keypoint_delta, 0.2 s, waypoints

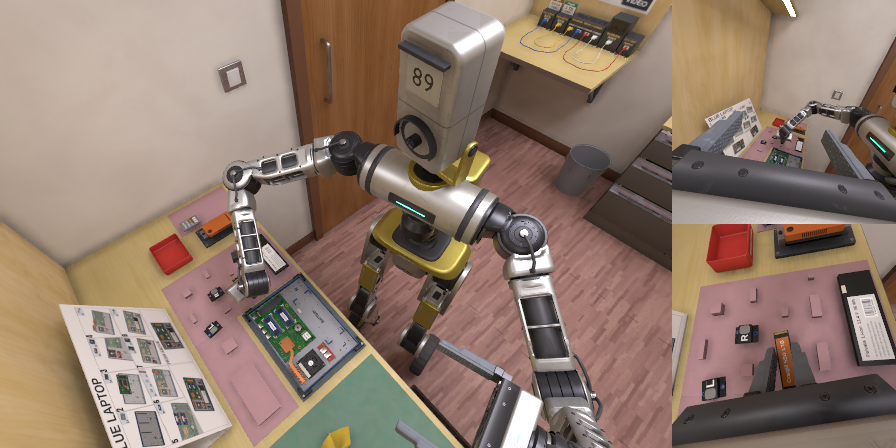R -320 958 493, -45 79 42, 68 0 74, 21. L 105 490 99, -82 7 57, 58 3 82, 110. Base. Camera 1020, -2 80 60, 100 3 0

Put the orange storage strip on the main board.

R515499502493499484478499484 L500500500 B500500500
